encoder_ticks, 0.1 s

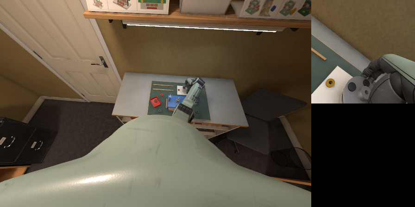R joints 30 38 45 21 -50 -36, 742 -291 66, 1 0 -100, 100 -5 1, 81, tips 20 6 149, 32 106 150, 8 107 150, -13 48 73. Torso joints 833. Camera 96 2 915, 47 2 -88, 4 -100 0
2385,2483,2559,2286,1475,1643,81,20,6,149,32,106,150,8,107,150,-13,48,73,833

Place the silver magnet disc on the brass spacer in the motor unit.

2383,2438,2686,2265,1396,1679,66,21,35,147,30,92,150,8,91,148,-13,49,71,833
